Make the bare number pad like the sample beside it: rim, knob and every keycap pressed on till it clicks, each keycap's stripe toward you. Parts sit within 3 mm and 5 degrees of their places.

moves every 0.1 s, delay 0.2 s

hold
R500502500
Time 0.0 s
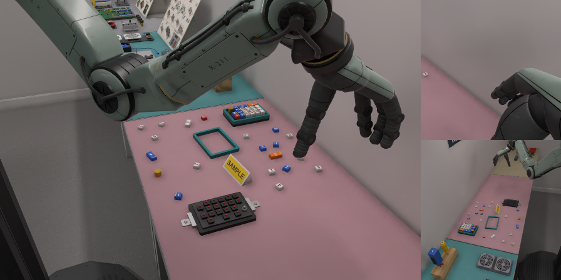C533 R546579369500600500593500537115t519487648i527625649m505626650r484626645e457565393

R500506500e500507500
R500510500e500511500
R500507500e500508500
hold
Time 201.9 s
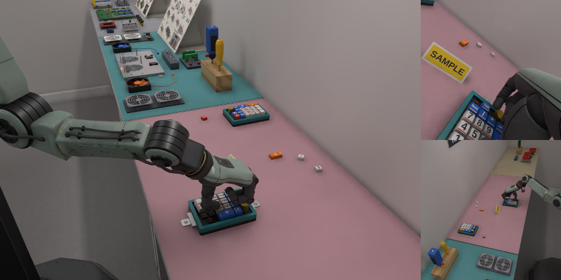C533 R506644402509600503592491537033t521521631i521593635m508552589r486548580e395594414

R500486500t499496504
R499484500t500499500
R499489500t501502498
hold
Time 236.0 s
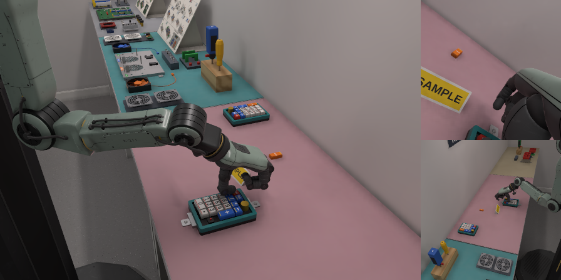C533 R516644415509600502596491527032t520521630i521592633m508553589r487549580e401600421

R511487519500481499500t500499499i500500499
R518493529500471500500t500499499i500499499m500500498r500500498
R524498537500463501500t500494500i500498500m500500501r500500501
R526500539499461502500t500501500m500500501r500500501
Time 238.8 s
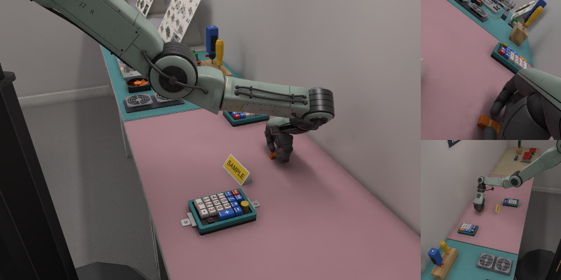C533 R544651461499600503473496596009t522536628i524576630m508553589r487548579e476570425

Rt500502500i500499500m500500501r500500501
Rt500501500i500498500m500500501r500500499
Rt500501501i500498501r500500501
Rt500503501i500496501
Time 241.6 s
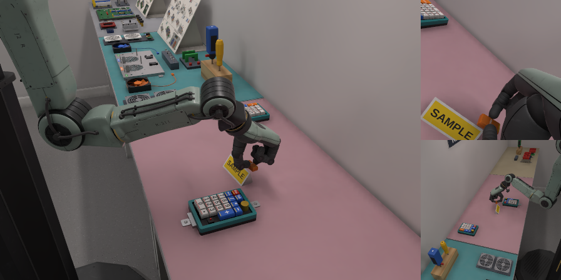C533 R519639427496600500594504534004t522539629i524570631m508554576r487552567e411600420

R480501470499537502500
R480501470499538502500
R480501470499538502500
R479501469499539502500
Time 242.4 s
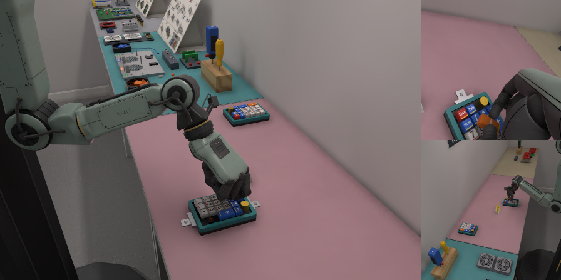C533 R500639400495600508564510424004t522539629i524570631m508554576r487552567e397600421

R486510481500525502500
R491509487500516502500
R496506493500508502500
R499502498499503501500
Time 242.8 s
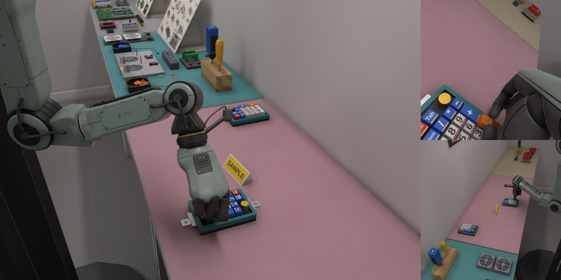C533 R494643392497599511530512405004t522539629i524570631m508554576r486552567e398600421

R500500500
hold
R500500500
R500501500
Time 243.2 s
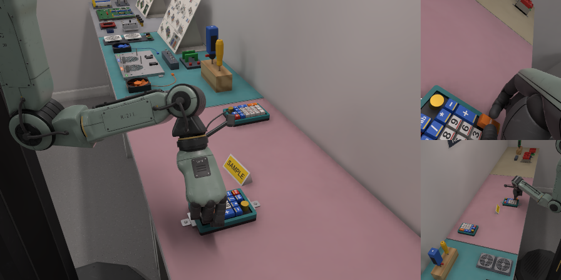C533 R494643391497599511528511405004t522539629i524570631m508554576r487552567e399600421

R500502501500501500500
R500504501
R500506500500501500500
R500506500
R500505500
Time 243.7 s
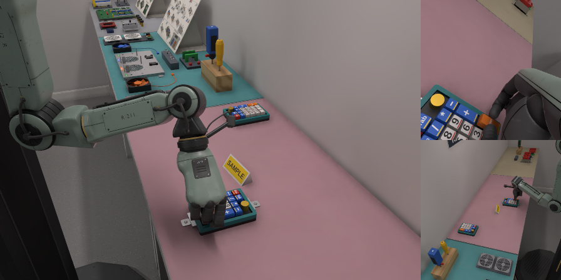C533 R494645391497599511527511404004t522539629i524570631m508554576r487552567e399600421

hold
hold
R500502500t501505498i501495498
Rt500502499i500498499
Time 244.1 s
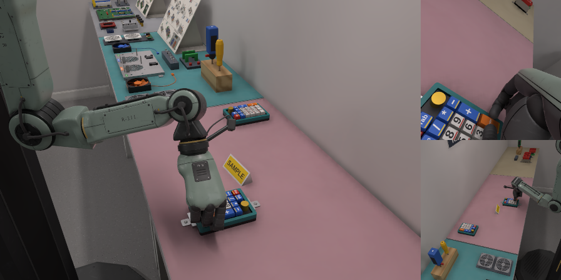C533 R494646391497599511526511404004t522539628i524570631m508554576r487552567e399600421

Rt500499500i500501500
R500501500
Rt500499500
R500499500t500498501i500502500
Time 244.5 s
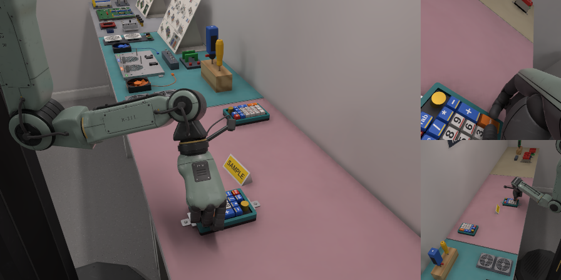C533 R494646391497599511526511404004t522539628i524571631m508554576r487552567e399600421

R500496501497500499500t500496501i499503500
R500492501493500498500t500493501i499508500m500499503r500499503
R500491501489500497500t501491502i499510500m500498508r500497507
R500493501488500496500t500489501i498512499m500498509r500497508
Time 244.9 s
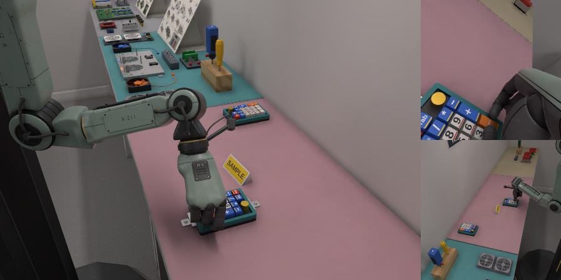C533 R494645391498600507526508404008t522536629i524573631m508554576r487552567e398600421

R500495500490500497500t499489502i498511500m500499508r500498508
R500496499493500498500t498490506i498511504m500500506r500499506
Rt498494505
Rt499498502r500500502
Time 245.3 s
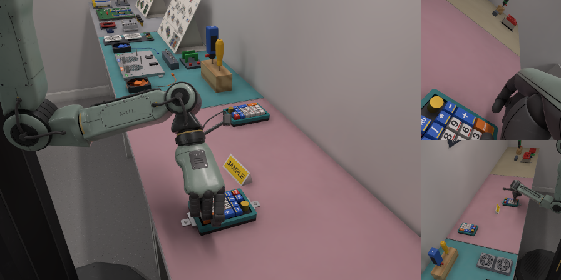C533 R494642391502600491526491404027t522523631i522587631m508552586r487549576e395599420

Rt499500499i500501501r500500501
hold
R501500498t501500500m500500501
R503500492t501500500
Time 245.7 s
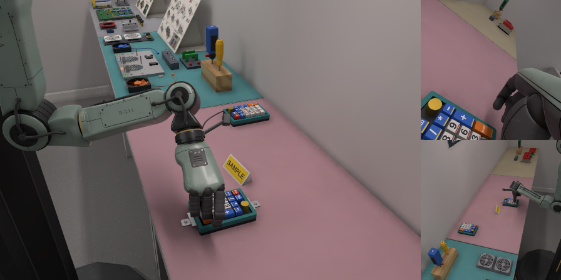C533 R494642390503599490526489404034t520520634i521593635m508552589r487549579e395599420

R506500487
R506501488
R504503491
R502504496
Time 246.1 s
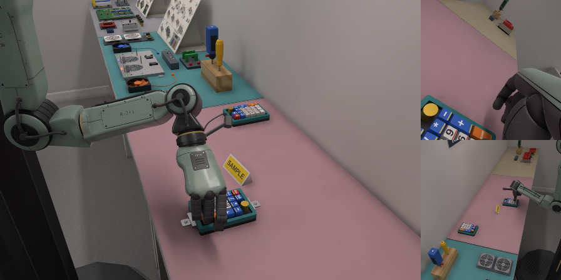C533 R496642387503599490526490404034t521520634i521593635m508552590r487548579e397600420

R500506499
R500511500
R499516500
R499516499t501498502
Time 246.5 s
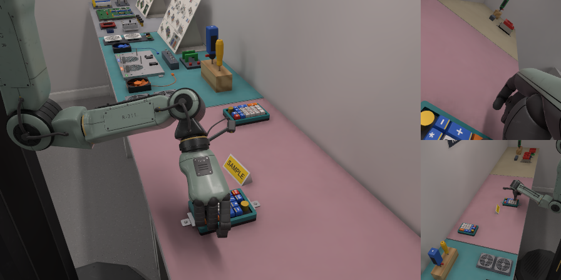C533 R497643385503599490526490404033t520521633i521593635m508552590r487548579e397600420

hold
Rt502496504
hold
R499511497t503495505
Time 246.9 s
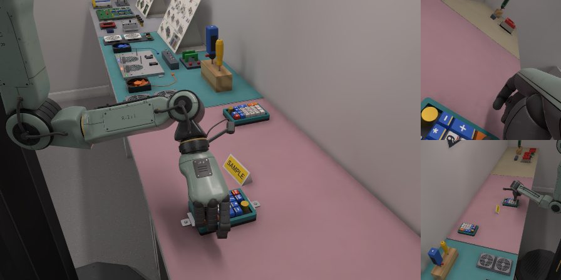C533 R497644386503600492526491404031t519522630i521593635m508552590r487548579e397600420

R499501497t502495505
R499490499t502495506
R497482507499500500500t500495505
R493476516501500500500t500500501
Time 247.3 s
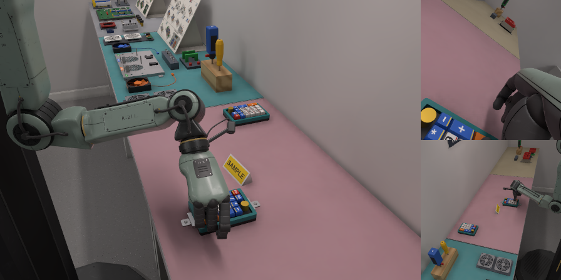C533 R496643385503600491526491404034t521519634i521593635m508552590r487548579e397600420

R489473526503500501500t500503498
R486471533504500502500t500503497
R487472532504500502500t499502498
R489477528504500502500
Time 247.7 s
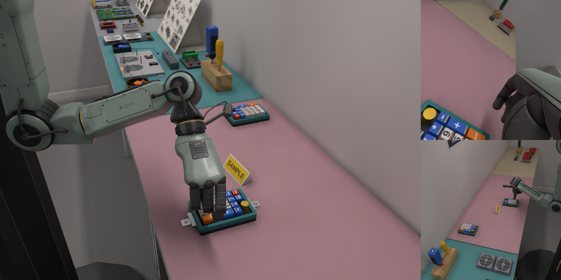C533 R493632394502600494526494404035t522519635i521593635m508552590r487548579e397600420

R492487521504500502500
R495496514503500501500
R497500506
R499500502
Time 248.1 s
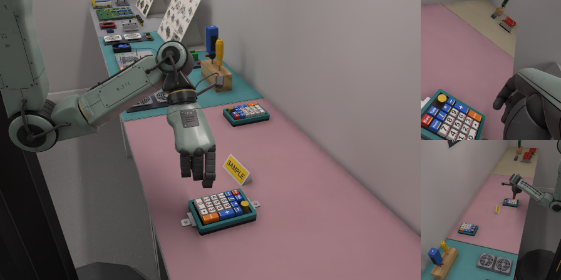C533 R489624405500600499526499404034t521520634i521593635m508552590r487548579e398600419

hold
hold
hold
hold
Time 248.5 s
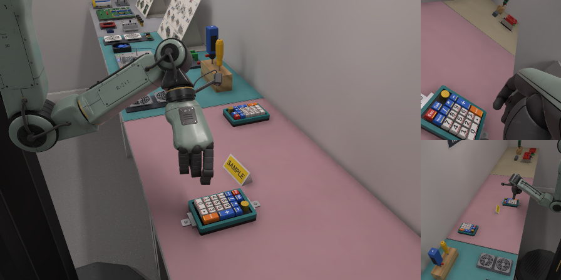C533 R488624406500600500526500404034t521520634i521593635m508552590r487548579e398600419

hold
hold
hold
hold
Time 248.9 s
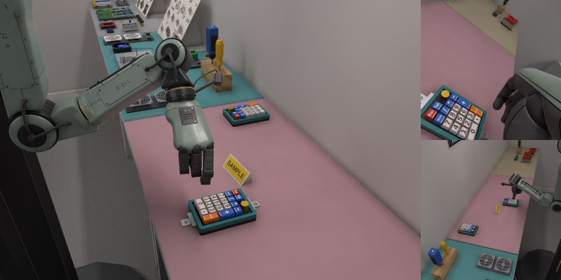C533 R488624406500600500526500404034t521520634i521593635m508552590r487548579e398600419

hold
hold
hold
hold
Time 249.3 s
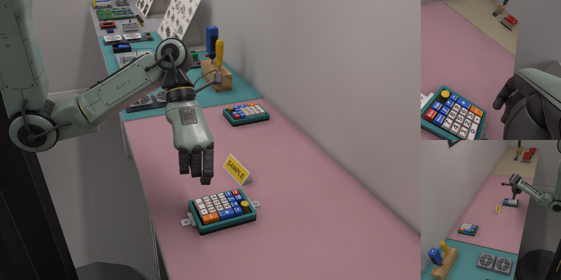C533 R488624406500600500526500404034t521520634i521593635m508552590r487548579e398600419

done
